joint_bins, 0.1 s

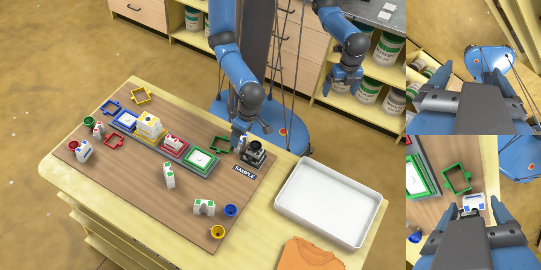R joints 1 -2 106 -4 -109 139, 404 -233 79, -9 -6 -99, -64 77 1, 78. L joints -10 -15 124 0 -109 -1, 330 172 107, 0 0 -100, -19 -98 0, 94. Torso joints 668. Base. Camera 1173 -580 1188, -58 16 -80, 27 96 0

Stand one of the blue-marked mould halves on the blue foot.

128 128 123 128 134 128 213 128 128 128 128 128 128 255 128 128 128 128
